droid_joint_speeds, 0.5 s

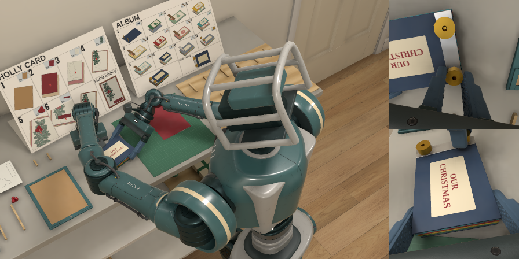R joints 43 13 -37 58 -96 69 -74, 565 -19 837, 7 80 -59, 100 -8 0, 95. L joints 79 6 -92 42 -95 80 -171, 604 80 866, 0 0 -100, 46 89 0, 21. Torso joints 414. Base. Camera -358 760 2287, 40 -52 -75, -78 -62 1

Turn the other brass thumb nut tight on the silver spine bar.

[0.00, 0.00, 0.00, 0.00, 0.00, 0.00, 0.00, 0.23, 0.00, 0.01, 0.00, 0.02, 0.00, 0.00, 0.00, 0.67, 0.000, 0.000, 0.000, 0.000]
